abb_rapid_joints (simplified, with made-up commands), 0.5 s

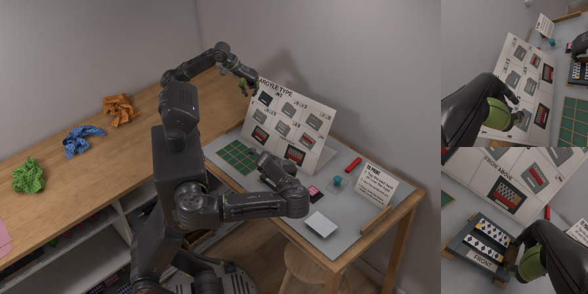R joints 87 7 -107 106 -137 65 -97, 410 106 61, 1 -1 -100, 85 52 0, 18, tips 15 24 124, 15 69 125, 7 45 63, -10 43 56, -22 41 51. L joints 133 98 -96 122 98 -88 12, 340 392 314, 0 -1 -100, -96 27 0, 5, tips 15 -32 125, 16 -62 125, 7 -44 74, -10 -40 66, -21 -38 59. Torso joints 454. Base. Camera 107 -1128 1438, 4 74 -67, 98 -15 -11
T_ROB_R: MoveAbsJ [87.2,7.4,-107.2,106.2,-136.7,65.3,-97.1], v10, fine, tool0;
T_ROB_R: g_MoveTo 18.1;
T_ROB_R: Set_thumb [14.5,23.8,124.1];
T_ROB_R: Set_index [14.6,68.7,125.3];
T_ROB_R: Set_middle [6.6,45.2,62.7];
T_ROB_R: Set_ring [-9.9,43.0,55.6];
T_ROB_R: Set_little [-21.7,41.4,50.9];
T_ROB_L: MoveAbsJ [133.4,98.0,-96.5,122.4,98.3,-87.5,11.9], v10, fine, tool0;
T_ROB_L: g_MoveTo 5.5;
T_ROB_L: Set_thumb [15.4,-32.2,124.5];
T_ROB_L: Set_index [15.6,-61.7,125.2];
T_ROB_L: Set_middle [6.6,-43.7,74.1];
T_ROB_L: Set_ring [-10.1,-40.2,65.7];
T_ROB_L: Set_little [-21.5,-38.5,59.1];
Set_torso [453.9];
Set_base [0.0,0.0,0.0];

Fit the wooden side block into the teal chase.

T_ROB_R: MoveAbsJ [87.4,7.5,-107.1,104.4,-135.8,63.9,-98.7], v20, fine, tool0;
T_ROB_R: g_MoveTo 3.2;
T_ROB_R: Set_thumb [16.2,45.7,118.2];
T_ROB_R: Set_index [17.7,48.5,119.3];
T_ROB_R: Set_middle [6.6,44.8,62.9];
T_ROB_R: Set_ring [-10.2,42.4,56.0];
T_ROB_R: Set_little [-21.3,41.3,51.0];
T_ROB_L: g_MoveTo 4.9;
T_ROB_L: Set_thumb [15.3,-32.2,124.5];
T_ROB_L: Set_index [15.7,-61.0,125.2];
T_ROB_L: Set_middle [6.6,-43.7,74.2];
T_ROB_L: Set_ring [-10.1,-40.2,65.4];
T_ROB_L: Set_little [-20.8,-38.6,58.6];
Set_base [0.0,-0.2,0.0];
